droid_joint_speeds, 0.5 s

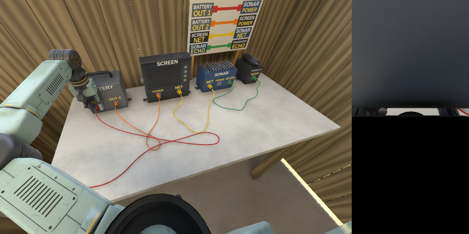R joints -56 97 84 72 86 94 163, 824 202 864, 7 0 -100, 0 -100 0, 32. Torso joints 592. Base. Head -17 47. Camera 233 -24 1322, 66 -20 -73, -30 -95 0

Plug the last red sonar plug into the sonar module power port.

[-0.08, 0.06, -0.05, 0.10, -0.05, 0.06, -0.11, 0.74, 0.000, 0.000, 0.000, 0.000, 0.00, 0.00]
